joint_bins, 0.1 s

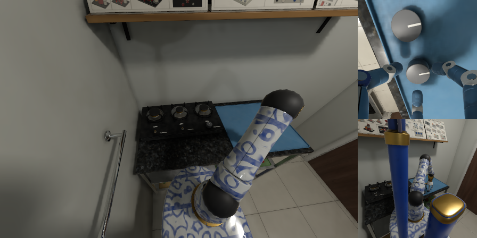R joints 46 44 -14 97 15 40 -25, 330 -409 42, -1 -1 -100, 74 -67 0, 51, tips 0 -33 146, 29 17 147, -29 17 147. Torso joints 580. Base. Camera 16 141 761, 64 -9 -76, -13 -99 0

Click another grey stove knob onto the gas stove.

129 130 129 128 129 126 127 91 128 128 128 128 128 128 128 128 128 128 128 128 128
